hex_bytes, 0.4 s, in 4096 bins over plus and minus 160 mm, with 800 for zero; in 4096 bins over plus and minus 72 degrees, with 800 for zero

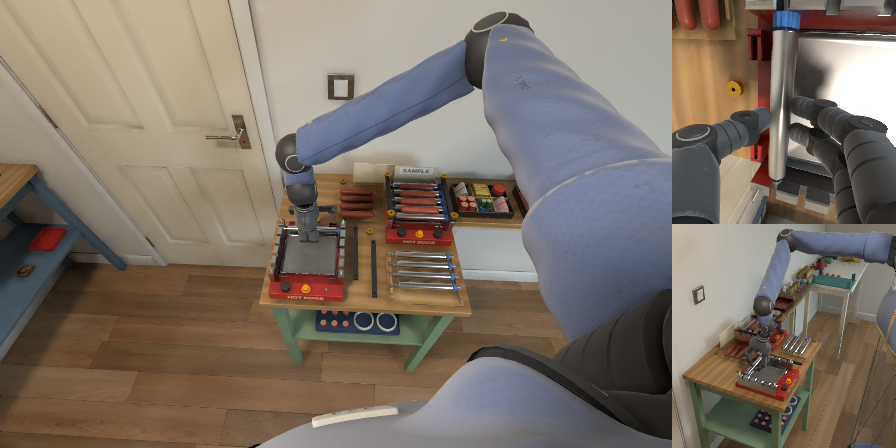R -81 784 610, 2 96 27, -4 27 -96, 15, tips 0 -23 176, 15 15 178, -15 15 178. Base. Head -19 51. Camera 868, 0 78 63, 100 0 0

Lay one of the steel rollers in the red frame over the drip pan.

7FA7F980A800800800E068006B787E8008F985B8008FE863800800800800800
